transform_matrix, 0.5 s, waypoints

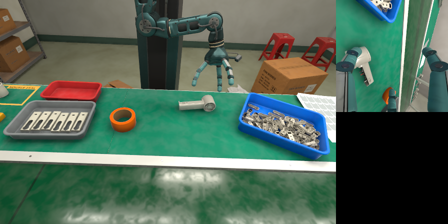R 159 339 154, 69 16 -70, 71 -32 63, 148, tips 0 -84 153, 73 42 153, -73 42 153. Camera 804 331 553, -71 -20 -67, -31 95 4
matrix: 0.124 0.711 0.692 0.159 0.934 -0.320 0.162 0.339 0.336 0.626 -0.703 0.154; gripper: 0.148; thumb: 0.000 -0.084 0.153; index: 0.073 0.042 0.153; middle: -0.073 0.042 0.153

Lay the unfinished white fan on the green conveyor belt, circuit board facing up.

matrix: 0.186 0.780 0.597 0.074 0.900 -0.379 0.215 0.348 0.394 0.497 -0.773 0.148
